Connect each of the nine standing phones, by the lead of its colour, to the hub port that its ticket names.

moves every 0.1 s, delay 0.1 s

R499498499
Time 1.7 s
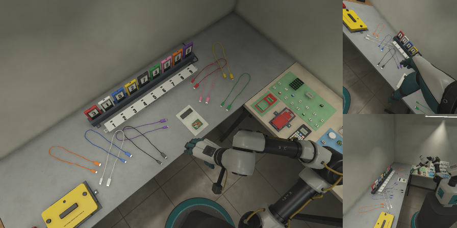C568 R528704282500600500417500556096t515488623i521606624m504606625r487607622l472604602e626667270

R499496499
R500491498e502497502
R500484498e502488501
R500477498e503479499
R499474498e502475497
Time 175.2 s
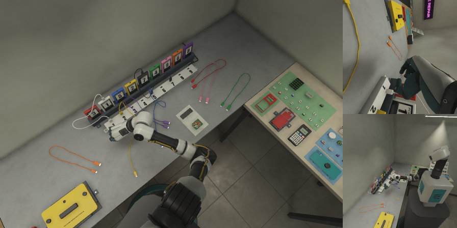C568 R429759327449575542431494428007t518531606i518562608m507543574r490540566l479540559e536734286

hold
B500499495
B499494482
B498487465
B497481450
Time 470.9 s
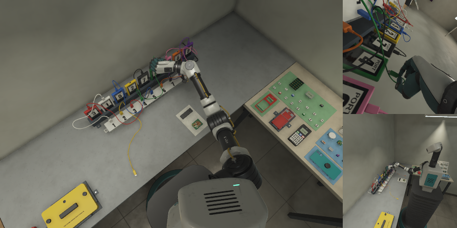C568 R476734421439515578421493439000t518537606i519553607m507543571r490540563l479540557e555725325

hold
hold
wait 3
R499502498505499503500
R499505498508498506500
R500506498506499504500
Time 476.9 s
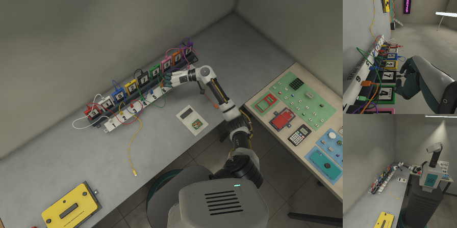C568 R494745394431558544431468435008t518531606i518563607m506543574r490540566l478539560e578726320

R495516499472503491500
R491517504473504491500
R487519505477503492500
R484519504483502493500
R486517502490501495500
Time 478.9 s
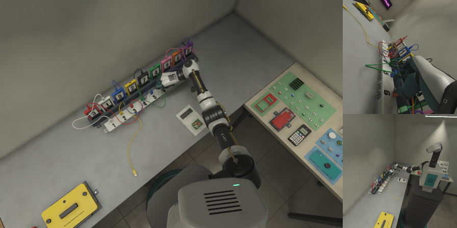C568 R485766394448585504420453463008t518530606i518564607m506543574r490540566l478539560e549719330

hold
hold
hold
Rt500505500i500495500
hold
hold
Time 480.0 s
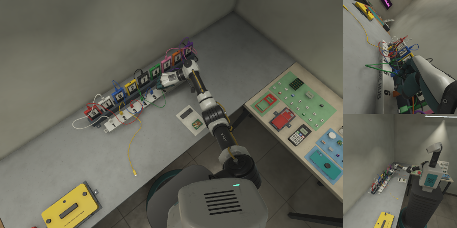C568 R485766394448585504420453463000t518534606i519555608m506543574r490540566l478539560e549719330

hold
Ri501495499
Rt500503499i500498498l501500499
Rt501512495i502491493m500500498r500500498l501500498
Rt500505500i500498499m500501500r500499500l501500500
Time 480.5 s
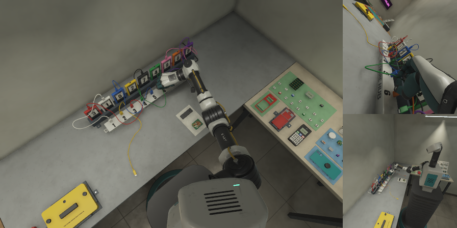C568 R485766394448585504420453463000t518533606i520549607m506543574r490540566l479539560e549719330

Rt500501501i500500501
Rt501510495i502490494m500500499r500500499l500500499
Rt502520487i504482485m500500497r500500497l500500497
R500494498t504526482i506477479
R500488498m500500497r500500497l501500497
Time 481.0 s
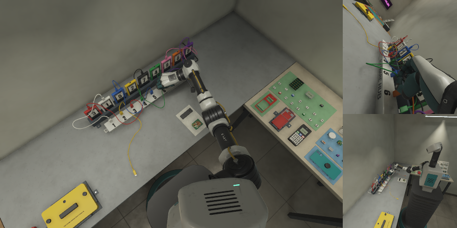C568 R485766394448585504420453463000t518536605i520548606m506544572r490540564l479539557e549719330

R501477497i505480481m500500497r500500497
R503464494t504523484m500500497l501501498
R505458492500499500500m500500497r500500497l500500498
R506461490m500500497l500500498
R506465489m500500497r500501497l500500498
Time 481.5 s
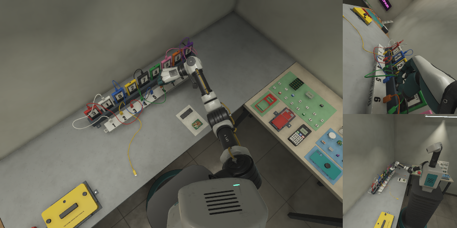C568 R486751393448585504420453462000t517539605i520547607m506544567r491540560l479539554e555722328

R507467490m500500497l500501498
R508468489m500500497
R509468487m500501498r499501499l500501499
R508475488l500501499
R504486493m500501499r499501499
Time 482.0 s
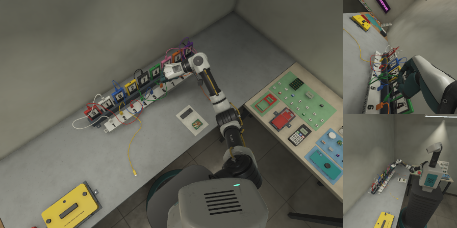C568 R490735387448585504420453462000t517539605i520547607m507544563r490541557l479541552e566722327

Rr500501499l500501499
Rr500502499
hold
hold
hold
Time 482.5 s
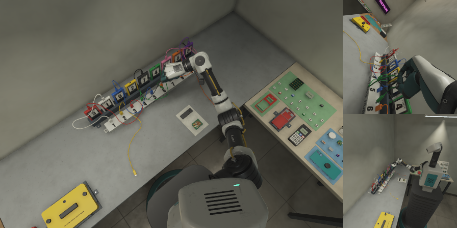C568 R491733387448585504420453462000t517539605i520547607m507545562r490543556l478542551e568721327

R500498498
hold
hold
hold
hold
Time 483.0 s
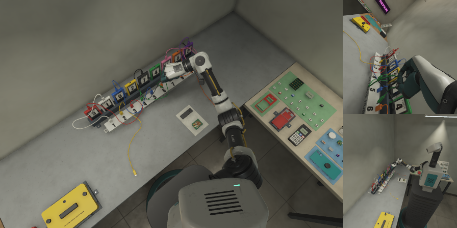C568 R491733386448585504420453462000t517539605i520547607m507545562r490543556l478542551e568721327

hold
R499497499
R498491501
R496484503
R496480503
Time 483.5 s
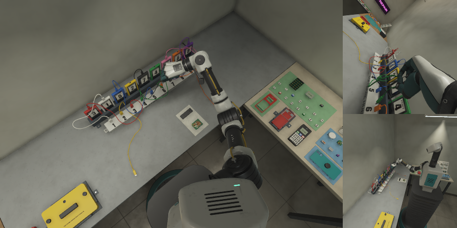C568 R491731387448585504420453462000t517539605i520547607m507545562r490543556l478542551e567721328

R495480503
R497479502
R498477501
R499476500
R499476499
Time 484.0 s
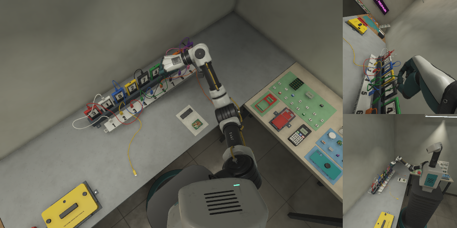C568 R489721389448585504420453462000t517539605i520547607m507545562r490543556l478542551e564717331

R499476499
R499478499
R499486499
hold
hold
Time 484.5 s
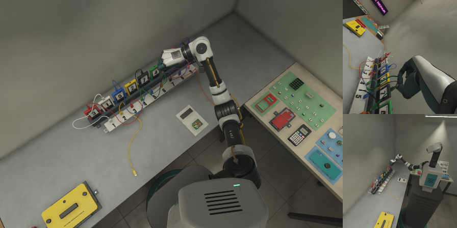C568 R489712390448585504420453462000t517539605i520547607m507545562r490543556l478542551e562713334

R500498498
hold
R496496502
R490494507
R485491511
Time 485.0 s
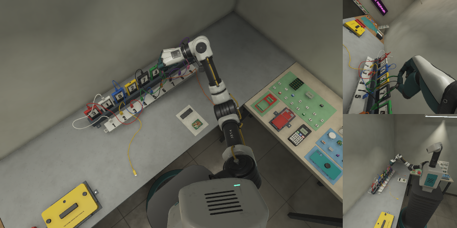C568 R488712391448585504420453462000t517539605i520547607m507545562r490543556l478542551e561713334

R484491513
R485489512
R487485509
R489482507
R489481507
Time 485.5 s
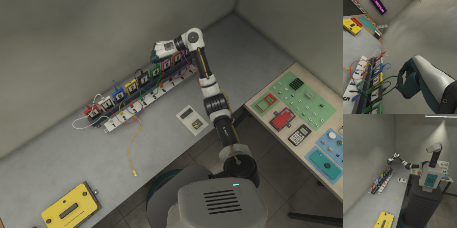C568 R480707397448585503420453462000t517539605i520547607m507545562r490543556l478542551e549706338

R491481506
R495480502
R499480499
R501481498
R501484498
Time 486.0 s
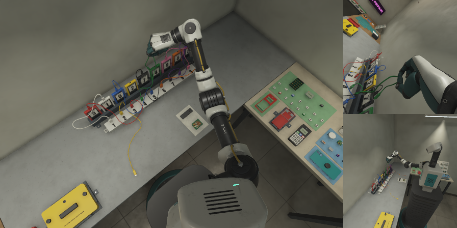C568 R477697400448585504420453462000t517539605i520547607m507545562r490543556l478542551e543698340

R500491498
hold
hold
hold
hold
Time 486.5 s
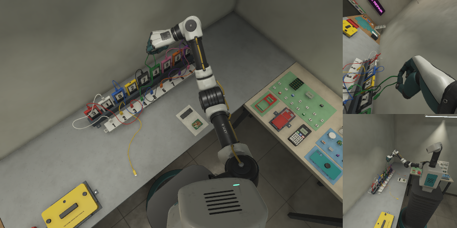C568 R477695400448585504420453462000t517539605i520547607m507545562r490543556l478542551e542696341

hold
hold
hold
hold
hold
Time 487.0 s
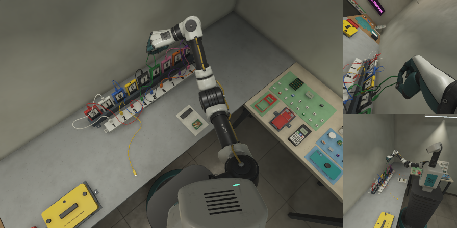C568 R477695400448585504420453462000t517539605i520547607m507545562r490543556l478542551e542696341

hold
hold
hold
hold
hold
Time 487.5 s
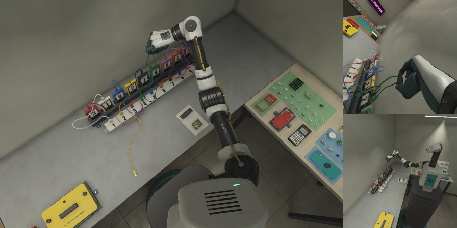C568 R477695400448585504420453462000t517539605i520547607m507545562r490543556l478542551e542696341

hold
R503499494500500499500
R506500490
R509502486500501498500
R510504483499501497500
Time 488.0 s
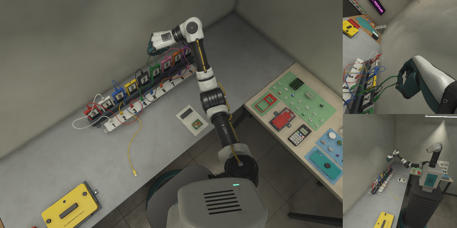C568 R479695398449586504419454463000t517539605i520547607m507545562r490543556l478542551e544698340

R509506483499502497500
R509508485499503497500
R509512484499505496500
R510515482499507495500
R512520477499508494500
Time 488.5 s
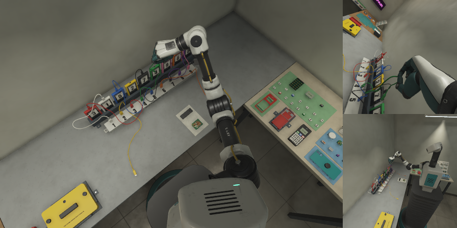C568 R484701390455589506414459469000t517539605i520547607m507545562r490543556l478542551e552707337

R512525472499509494500
R510531468499511494500
R507534466498513494500
R502538467497514496500
R499540469498515499500
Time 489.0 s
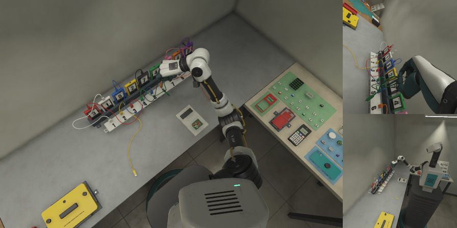C568 R490717376467594511406468488000t517539605i520547607m507545562r490543556l478542551e568722327

R495535473500514502500
R494529475503513504500
R498520478505512505500
R502515480505511505500
R507511483504511505500
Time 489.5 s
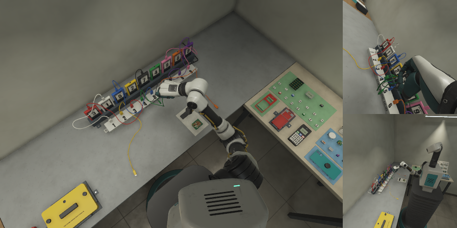C568 R489733362465591524408462511000t517539605i520547607m507545562r490543556l478542551e576740303

R509510486502511504500
R508511490502511503500
R506514494502511503500
R503513496503510502500
R501511498504508501500
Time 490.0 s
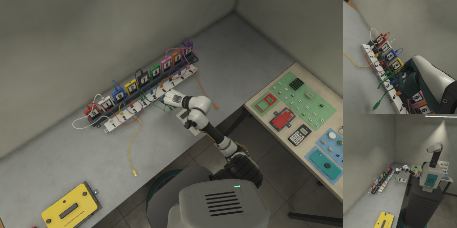C568 R493739358464587533414455526000t517539605i520547607m507545562r490543556l478542551e579745289

R500507498503505501500
R500506500502503500500
R504512505501502500500
R508521511
R515525518
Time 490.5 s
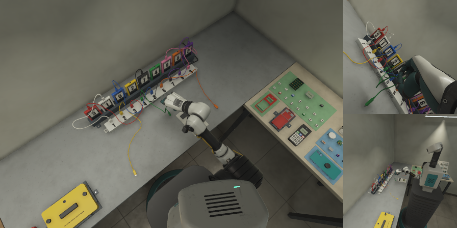C568 R495747361466586539417453530000t517539605i520547607m507545562r490543556l478542551e579748280

R520524524
R524526530
R524528534
R525531536
R525533536
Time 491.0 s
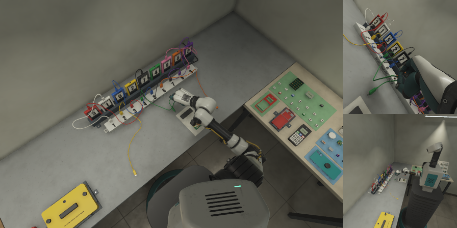C568 R506760375466586539417453530000t517539605i520547607m507545562r490543556l478542551e593740288

R525534535
R525533535
R522529532
R519524528
R515515521
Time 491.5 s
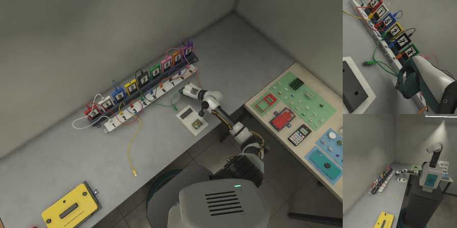C568 R519778393466585539417453530000t517539605i520547607m507545562r490543556l478542551e595734299

R511507514
R505501507
hold
hold
hold
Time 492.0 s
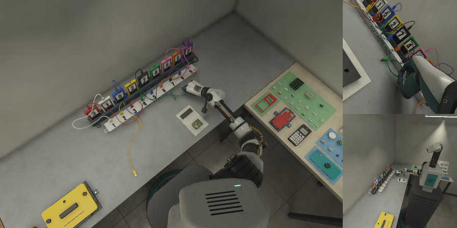C568 R523781399466585539417453530000t517539605i520547607m507545562r490543556l478542551e593732304

hold
hold
R499499499
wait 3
R499500499t504521486i505482482m500500501r500500501l500500501
R499502499t502509494i501496493m500498503r500498503l500500503
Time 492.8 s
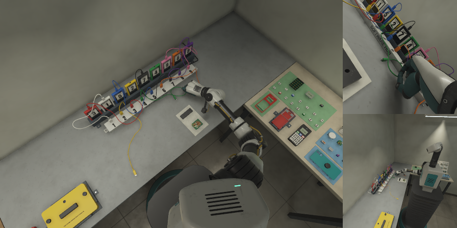C568 R523781398466586539417453530000t517539605i520547607m507545562r490543556l478542551e593732303

R499503499t501494501i498514499m500498509r500498505l501498507
R499502499t500488502i497520501m500499506r500498508l501498505
R499501499t500485503i496521502m500500506l500499503
Ri498512501m500500505r500500504l500500502
R499497499t500496500i499503500r500500502
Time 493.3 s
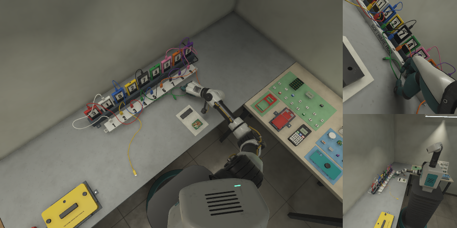C568 R523783399466585539417453530013t517528606i517568608m507543571r490540564l478540557e592733303

R500494499i500499500
R500485499i500498500r500500501l500500501
R499474499
R499467499
R499466499l501499501
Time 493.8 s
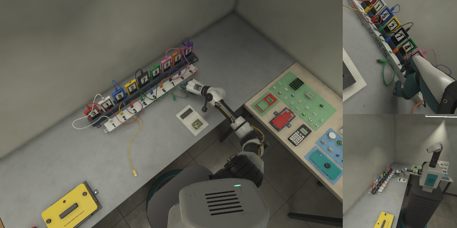C568 R523776399466586539417453530015t517525606i517568608m507543574r490540566l478540559e595731304

R499478499t500501500
hold
R499498499
hold
R499498499
R497493499499499499500t500502499i500498499
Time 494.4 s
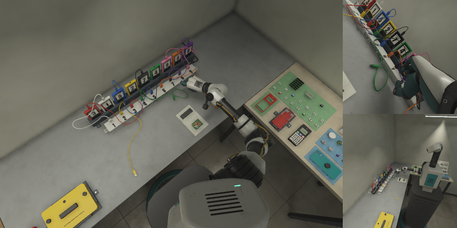C568 R523769399466586539417453530014t517526606i517568608m507543574r490540566l479539560e599728305

R495484499496497497500t500508497i501493497m500500498r500500498l500500498
R488483497491496494500t500503499i500497499m500501500r500500499l500500499
R479491494485495491500t501508497i501492497m500500498r500500498l500501498
R471501491481495490500t500499501i500500501m500500501r500500501l500500501
R467507489479495489500t501504499i501495499m500500498r500500499l500500499
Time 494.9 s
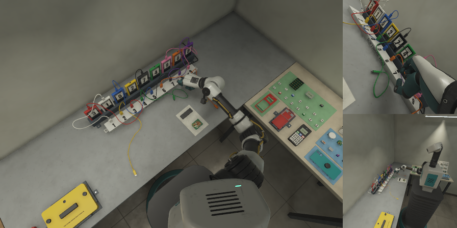C568 R517765396473593523411466531005t517533604i518561605m507543573r490540565l479539558e593728309

R468515492479497488500t500496503i499504503m499500501r500500501l500500502
R471524497481499487500r500500501
R478527500485500489500m500500502
R487522501490500491500
R496513501495500494500t500499500
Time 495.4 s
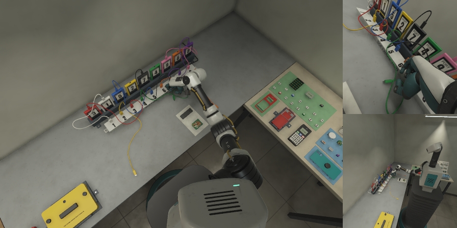C568 R504776394491599490406496535009t518530607i518565608m506543574r490540566l478539560e561733317

hold
R500500498
hold
hold
R501503495
